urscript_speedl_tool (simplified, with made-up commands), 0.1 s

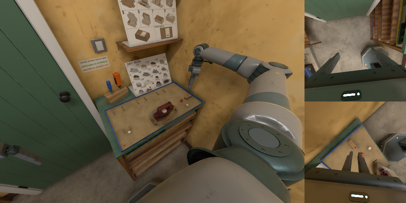R 298 470 658, 0 100 -1, -25 -1 -97, 20. L -534 478 89, 0 100 0, 83 0 56, 128. Base. Head -34 44. Camera 621, 0 70 71, 100 0 0

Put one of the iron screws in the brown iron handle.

right: speedl(in_tool([-0.002, 0.000, 0.179, 0.00, 0.00, 0.00]), a=5)
right: rq_move(215)
left: speedl(in_tool([0.000, 0.000, 0.000, 0.00, 0.00, 0.00]), a=5)
left: rq_move(0)
set_base([0.000, 0.000, 0.00])
set_head([0.00, 0.00])
